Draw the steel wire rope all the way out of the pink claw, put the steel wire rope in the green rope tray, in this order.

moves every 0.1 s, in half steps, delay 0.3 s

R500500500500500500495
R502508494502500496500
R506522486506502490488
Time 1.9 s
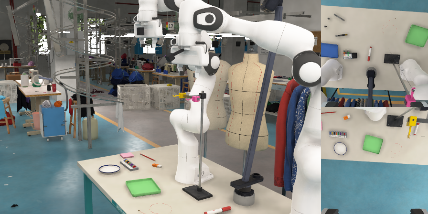C511 R484508658500600500557500418080e555528708 L529535586500600500443500582080e632525549

R510540476510504480500
R514554468512504474491
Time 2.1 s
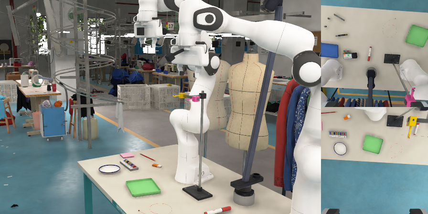C511 R485509658501600500557500418075e555528708 L529535586500600500443500582080e632525549

R514562460514504470500
R516564458516504468491
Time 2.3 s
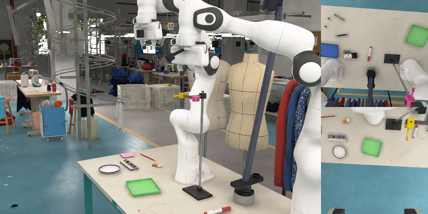C511 R486513655508600504555499417066e554527707 L529535586500600500443500582080e632525549

R516566458516506468500
R518566458514506468492
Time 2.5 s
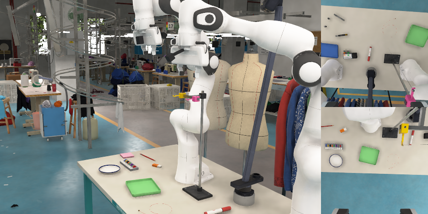C511 R487520651519598509554497416057e552527705 L529535586500600500443500582080e632525549

R520566460514504468500
R518566458514504468500
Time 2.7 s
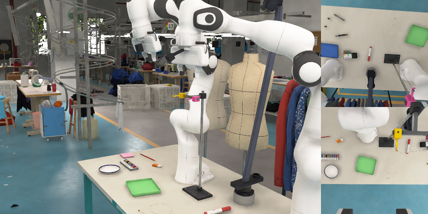C511 R489528646531594515552496414048e550526702 L529535586500600500443500582080e632525549

R520564458514506470500
R520564460516506470500
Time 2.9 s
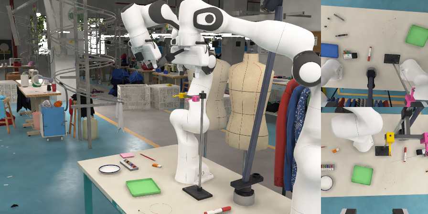C511 R492535642543588519550495413040e547526700 L529535586500600500443500582080e632525549

R522562462514504468500
R522562462514506468500
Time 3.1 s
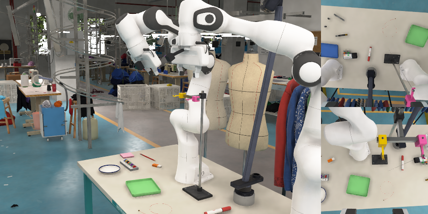C511 R494543637553581523547494412040e545525697 L529535586500600500443500582080e632525549

R524560464514506470500
R524558466514506470500
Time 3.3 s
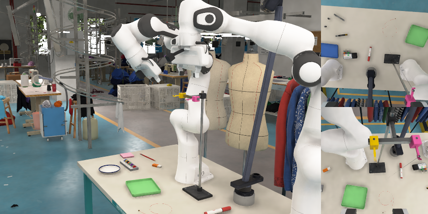C511 R496550633563573527545494411040e542525694 L529535586500600500443500582080e632525549

R524554468514506468500
R526550470514506468500
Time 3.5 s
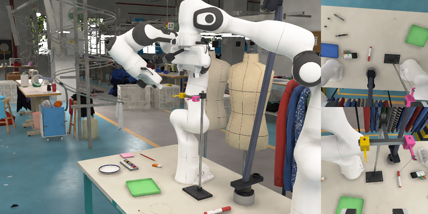C511 R499556629572563530542495410040e539525691 L529535586500600500443500582080e632525549

R528546472514506470500
R530544474514506470500
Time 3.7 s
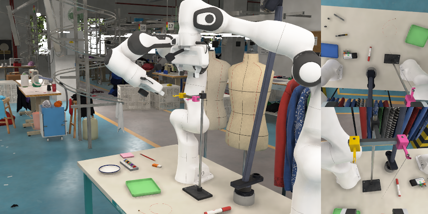C511 R502562625579552532540495408040e535525688 L529535586500600500443500582080e632525549

R530540478514506468500
R532536484514506468500
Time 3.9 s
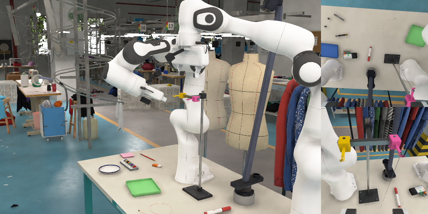C511 R505568622585541533537496407040e532525686 L529535586500600500443500582080e632525549

R534530488514506470500
R534526490514504470500
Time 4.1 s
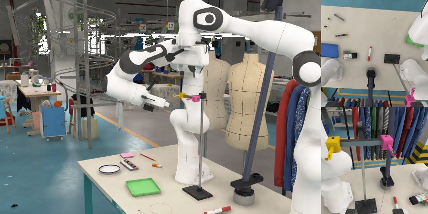C511 R509572619590528533535497406040e529526683 L529535586500600500443500582080e632525549

R536520494512504474500
R538516498508504484500
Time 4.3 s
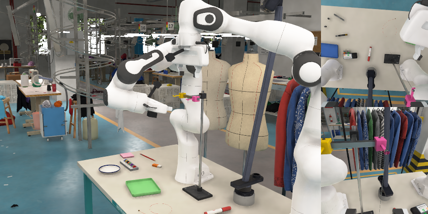C511 R513576618594515532533498406040e527526681 L529535586500600500443500582080e632525549

R536510504504502494500
R530506506
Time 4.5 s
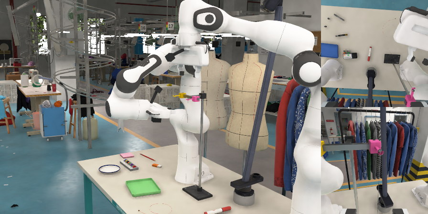C511 R517578617595503531531500405040e526527679 L529535586500600500443500582080e632525549

R518502504
hold
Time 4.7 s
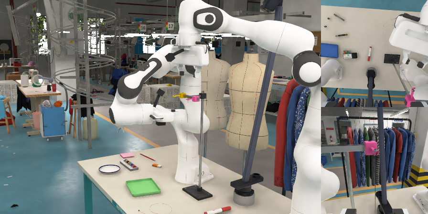C511 R521579618595500531531500405040e527526680 L529535586500600500443500582080e632525549

hold
R502500502500500500490
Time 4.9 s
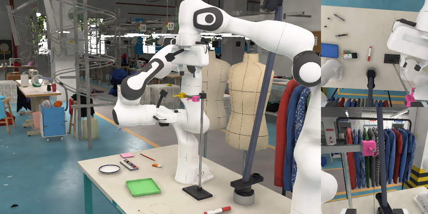C511 R523580618595500531531500405040e529526681 L529535586500600500443500582080e632525549

R518500506
R536500512500500500482
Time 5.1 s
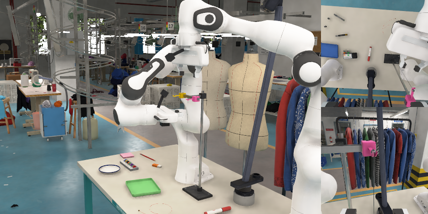C511 R523580618595500531531500405040e529526681 L529535586500600500443500582080e632525549

R542502514
R536502512500500500494
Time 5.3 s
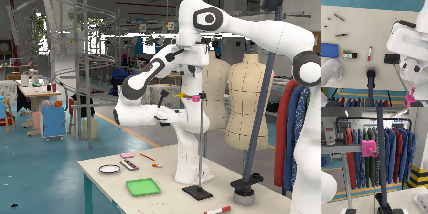C511 R525580619595500531531500405030e530526682 L529535586500600500443500582080e632525549

R526500508
R518500506
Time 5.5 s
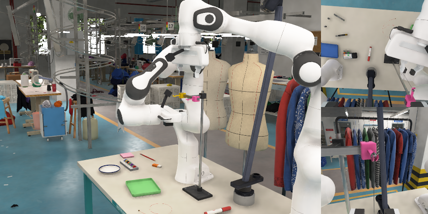C511 R529580620595500531531500405022e533525684 L529535586500600500443500582080e632525549

hold
hold
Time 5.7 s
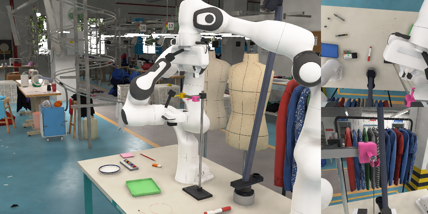C511 R533580621595500531531500405016e535525686 L529535586500600500443500582080e632525549

R500500500500500500484
hold
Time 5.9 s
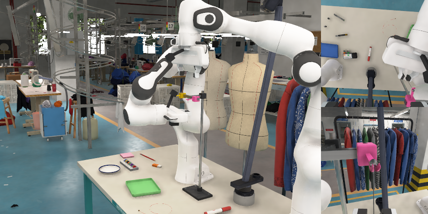C511 R534580622595500531531500405016e536525687 L529535586500600500443500582080e632525549

hold
hold
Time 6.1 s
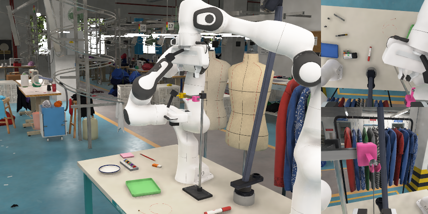C511 R534580622595500531531500405002e536525687 L529535586500600500443500582080e632525549

hold
hold
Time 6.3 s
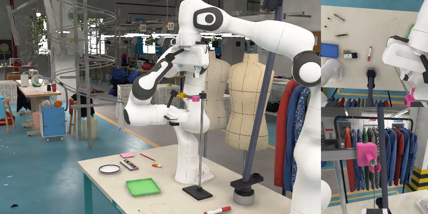C511 R534580622595500531531500405000e536525687 L529535586500600500443500582080e632525549

hold
hold
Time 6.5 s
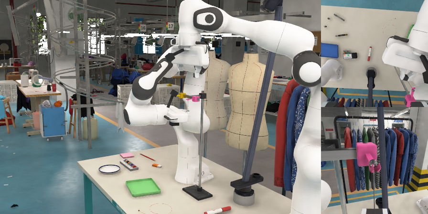C511 R534580622595500531531500405000e536525687 L529535586500600500443500582080e632525549

hold
hold
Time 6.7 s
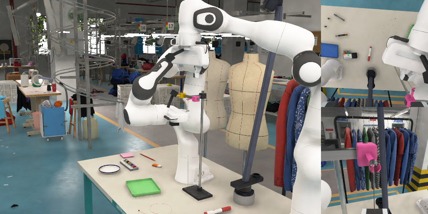C511 R534580622595500531531500405000e536525687 L529535586500600500443500582080e632525549

hold
R484494492
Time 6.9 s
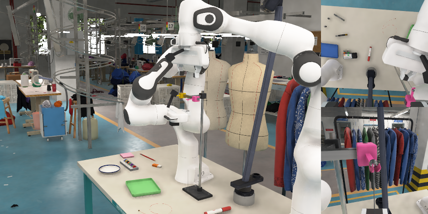C511 R534580622595500531531500405000e536525687 L529535586500600500443500582080e632525549

R470486482
R462478478
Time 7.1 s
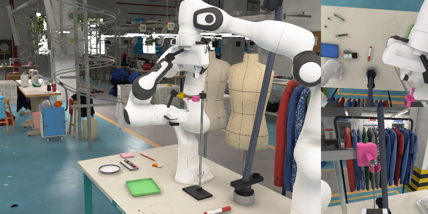C511 R534580622595500531531500405000e536525687 L529535586500600500443500582080e632525549

R460468476
R464456478
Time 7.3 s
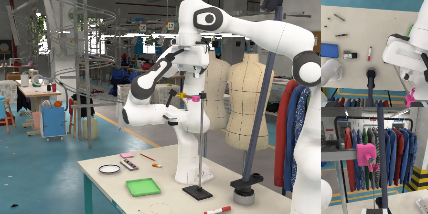C511 R530579620595500531531501405000e534525685 L529535586500600500443500582080e632525549

R472446482
R478440486
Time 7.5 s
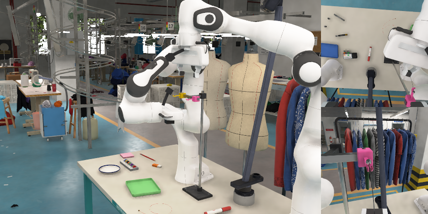C511 R526575617595500531531500405000e531526683 L529535586500600500443500582080e632525549

R480442488
R482454490
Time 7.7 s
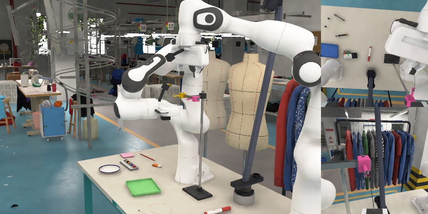C511 R523569615595500531531501405000e530526682 L529535586500600500443500582080e632525549

R484468490
R486480492
